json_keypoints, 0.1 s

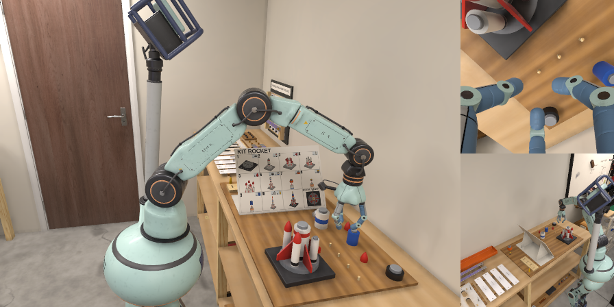R 553 -162 1041, -1 0 -100, 94 34 -1, 37, tips 0 -26 146, 23 14 147, -23 13 147. Base. Camera -32 -922 1595, 23 91 -34, 97 -23 2
{"arm": {"points": [554.2, -162.4, 1161.4, 525.6, -172.0, 1041.8, 579.6, -152.5, 1041.1], "thumb": [0.0, -26.4, 146.1], "index": [23.3, 13.7, 146.8], "middle": [-23.0, 13.4, 146.6]}, "base": [0.0, 0.0, 0.000]}

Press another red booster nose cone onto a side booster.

{"arm": {"points": [606.7, -161.2, 1126.7, 578.5, -166.7, 1006.7, 634.8, -156.1, 1006.7], "thumb": [0.0, -26.6, 146.1], "index": [23.2, 13.7, 146.8], "middle": [-22.6, 13.1, 146.5]}, "base": [0.0, 0.1, 0.000]}
